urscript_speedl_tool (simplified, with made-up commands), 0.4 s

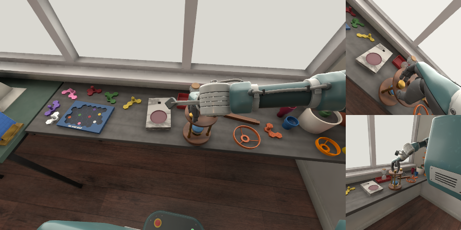R 77 449 340, 0 100 0, -5 0 100, 30, tips 14 24 124, 24 69 125, 6 69 125, -10 40 64, -22 40 57. Base. Camera 647, 0 80 60, 100 0 0

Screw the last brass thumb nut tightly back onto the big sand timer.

speedl(in_tool([0.001, -0.001, -0.003, -0.01, -0.01, -1.50]), a=5)
rq_move(177)
set_thumb([0.000, 0.000, 0.000])
set_index([0.000, 0.000, 0.000])
set_middle([0.000, 0.000, 0.000])
set_ring([0.000, 0.000, 0.003])
set_little([0.000, 0.000, 0.003])
set_base([0.000, 0.000, 0.000])
